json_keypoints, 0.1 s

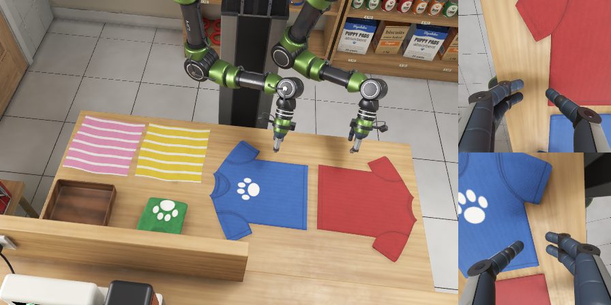R 309 119 107, -1 -1 -100, -98 18 0, 34, tips 0 -26 146, 12 25 147, -12 25 147. L 288 400 108, 0 0 -100, 98 -17 0, 35, tips 0 26 146, 12 -26 146, -12 -25 146. Base. Camera 1203 -46 1356, -56 -1 -83, -6 100 4
{"right": {"points": [309.6, 119.8, 226.6, 335.5, 114.3, 106.5, 282.2, 124.0, 106.7], "thumb": [0.0, -26.0, 145.5], "index": [11.5, 25.3, 146.6], "middle": [-11.5, 25.3, 146.6]}, "left": {"points": [288.9, 400.3, 227.7, 315.2, 395.4, 107.5, 261.4, 404.9, 107.8], "thumb": [0.0, 26.3, 145.7], "index": [11.5, -25.5, 146.5], "middle": [-11.5, -25.5, 146.5]}, "base": [0.0, 0.0, 0.000]}

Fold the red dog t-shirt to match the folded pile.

{"right": {"points": [309.0, 118.8, 226.8, 335.2, 113.5, 106.7, 281.5, 123.2, 106.9], "thumb": [0.0, -26.0, 145.6], "index": [11.5, 25.5, 146.7], "middle": [-11.5, 25.5, 146.7]}, "left": {"points": [288.2, 399.2, 228.1, 314.6, 394.7, 108.0, 260.9, 404.1, 108.2], "thumb": [0.0, 26.8, 146.0], "index": [11.5, -25.2, 146.5], "middle": [-11.5, -25.2, 146.5]}, "base": [29.1, 39.7, -0.002]}
